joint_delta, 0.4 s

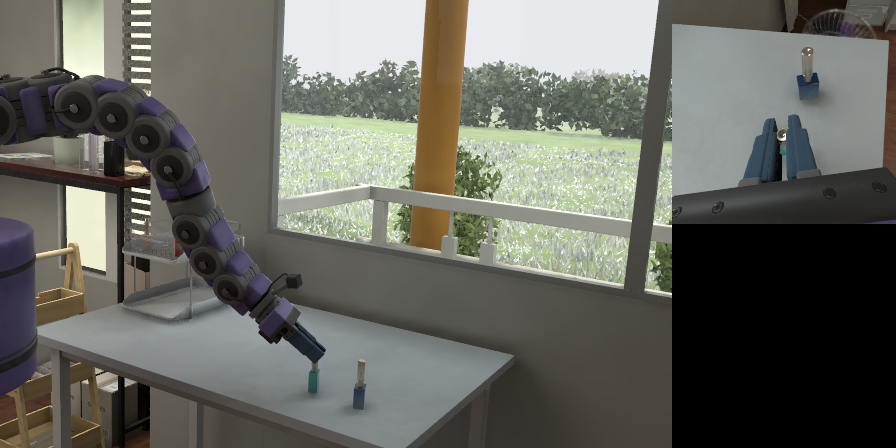R joints 52 26 27 20 15 -12 162, 40 -694 86, -23 -74 -63, -95 31 0, 12. Torso joints 182. Base. Camera -1369 -445 617, 96 -19 -18, -18 -98 5

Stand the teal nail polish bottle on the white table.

R497506497497496501519488 B500500500
